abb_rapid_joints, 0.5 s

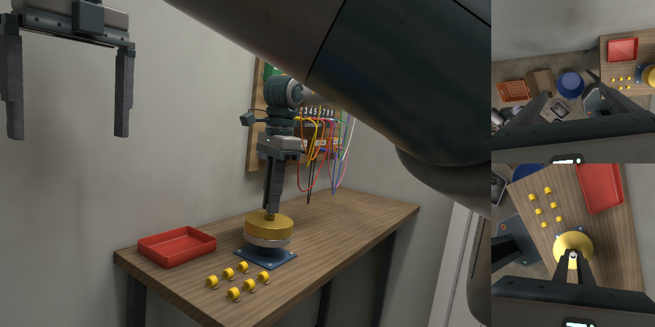R joints 103 28 -98 114 -80 83 -155, 523 -83 123, 0 0 -100, 86 -51 0, 18. L joints 124 49 -106 95 113 -98 45, 588 330 292, 0 0 -100, 0 -100 0, 128. Torso joints 573. Base. Camera 125 545 349, 60 -78 -18, -78 -62 9
T_ROB_R: MoveAbsJ [103.5,28.4,-98.3,114.2,-80.1,83.5,-155.3], vmax, fine, tool0;
T_ROB_R: g_MoveTo 18.0;
T_ROB_L: MoveAbsJ [124.3,48.9,-106.1,95.4,112.8,-98.2,45.0], vmax, fine, tool0;
T_ROB_L: g_MoveTo 128.0;
Set_torso [573.1];
Set_base [0.0,0.0,0.0];

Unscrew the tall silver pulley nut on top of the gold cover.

T_ROB_R: MoveAbsJ [103.9,28.4,-98.7,114.1,-79.7,83.2,-147.2], vmax, fine, tool0;
T_ROB_R: g_MoveTo 28.2;
Set_base [0.2,0.1,0.0];
